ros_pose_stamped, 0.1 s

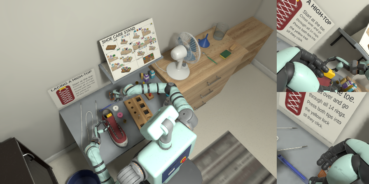R 631 -80 113, 2 36 -93, 100 6 4, 24, tips 13 21 104, 17 58 105, 4 58 105. L 465 110 203, -4 -100 0, -99 4 12, 28, tips 13 -19 105, 18 -60 106, 3 -59 105. Base. Camera -98 380 1505, 39 -39 -83, -67 -74 3
right_pose: {position: {x: 0.6312, y: -0.0802, z: 0.1134}, orientation: {x: -0.670, y: -0.719, z: -0.141, w: 0.119}}
right_gripper: {position: 0.0241}
right_thumb: {thumb_x: 0.0130, thumb_y: 0.0212, thumb_z: 0.1041}
right_index: {index_x: 0.0173, index_y: 0.0576, index_z: 0.1053}
right_middle: {middle_x: 0.0036, middle_y: 0.0581, middle_z: 0.1055}
left_pose: {position: {x: 0.4646, y: 0.1097, z: 0.2027}, orientation: {x: 0.518, y: -0.482, z: 0.459, w: 0.538}}
left_gripper: {position: 0.0281}
left_thumb: {thumb_x: 0.0128, thumb_y: -0.0189, thumb_z: 0.1046}
left_index: {index_x: 0.0176, index_y: -0.0597, index_z: 0.1055}
left_middle: {middle_x: 0.0034, middle_y: -0.0595, middle_z: 0.1049}
base: {forward: 0.0000, left: 0.0000, turn_left: 0.000}

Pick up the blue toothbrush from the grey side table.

right_pose: {position: {x: 0.6322, y: -0.0769, z: 0.1099}, orientation: {x: -0.673, y: -0.716, z: -0.142, w: 0.118}}
right_gripper: {position: 0.0244}
right_thumb: {thumb_x: 0.0132, thumb_y: 0.0209, thumb_z: 0.1041}
right_index: {index_x: 0.0173, index_y: 0.0578, index_z: 0.1053}
right_middle: {middle_x: 0.0036, middle_y: 0.0582, middle_z: 0.1048}
left_pose: {position: {x: 0.4627, y: 0.1097, z: 0.2036}, orientation: {x: 0.518, y: -0.483, z: 0.460, w: 0.537}}
left_gripper: {position: 0.0285}
left_thumb: {thumb_x: 0.0130, thumb_y: -0.0186, thumb_z: 0.1046}
left_index: {index_x: 0.0176, index_y: -0.0602, index_z: 0.1054}
left_middle: {middle_x: 0.0034, middle_y: -0.0595, middle_z: 0.1048}
